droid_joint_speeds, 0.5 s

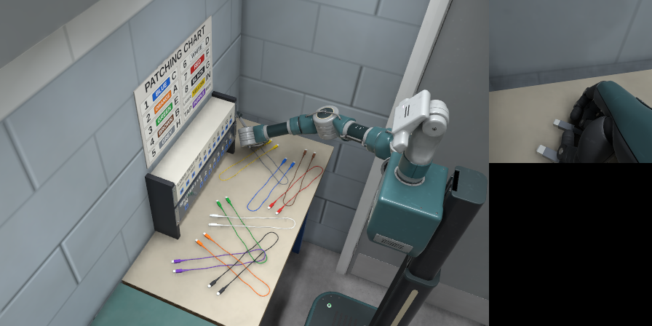R joints 69 32 -96 46 -139 85 -18, 666 -424 1, 43 -32 -85, -54 -84 4, 7, tips 18 31 106, 18 63 108, 6 43 74, -10 40 66, -21 39 60. Torso joints 696. Base. Camera 166 935 1345, 25 -65 -72, -92 -40 4

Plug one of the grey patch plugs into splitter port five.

[0.00, 0.00, 0.00, 0.00, 0.00, 0.00, 0.00, 0.99, 0.000, 0.009, -0.001, 0.004, -0.014, 0.000, 0.000, 0.000, 0.000, 0.000, 0.000, 0.000, 0.000, 0.000, 0.000, 0.000, 0.000, 0.000, 0.000]
